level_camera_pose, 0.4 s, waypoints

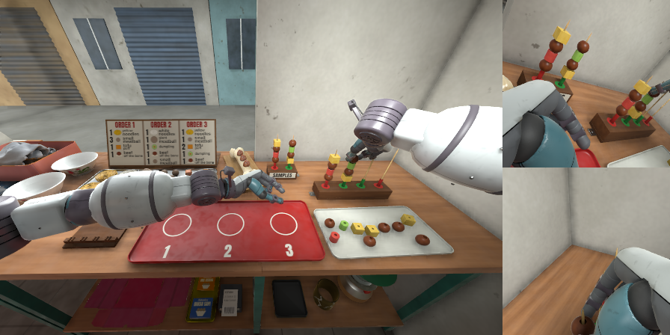R 392 317 539, -10 87 49, 98 1 19, 13, tips 23 34 153, 24 79 154, 9 56 78. L 96 401 429, 87 44 -22, -23 -3 -97, 16, tips 21 -32 153, 23 -83 155, 8 -54 92. Base. Head 10 34. Camera 507, 0 56 83, 100 0 0
R598579385490587549598501519013t500500500i500500500m500500500 L524600357587544478477497403016t500500500i500500500m500500500 B500500500 E500500

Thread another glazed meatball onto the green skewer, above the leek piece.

R598579383490587549598501519025t498493500i498509500m500500509 Li500501500
